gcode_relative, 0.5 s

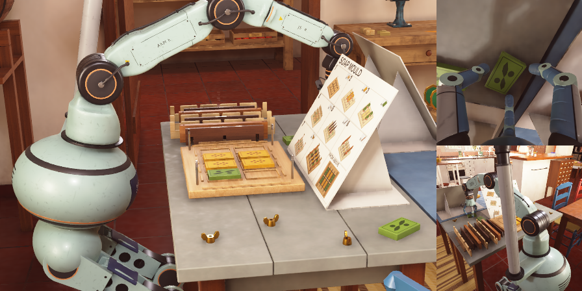R 624 82 22, 0 1 -100, 98 -20 0, 77, tips 0 -47 147, 41 23 146, -40 23 147. Base. Camera 100 -1827 622, 9 95 -31, 99 -10 -3

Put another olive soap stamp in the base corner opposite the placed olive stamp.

G91 G1 X0.2 Y0.1 Z-3.3 A0.0 B0.0 C0.0 S61.9
M100 (thumb) 0.0 9.1 0.0
M100 (index) -7.0 -3.8 0.0
M100 (middle) 7.4 -4.9 0.0
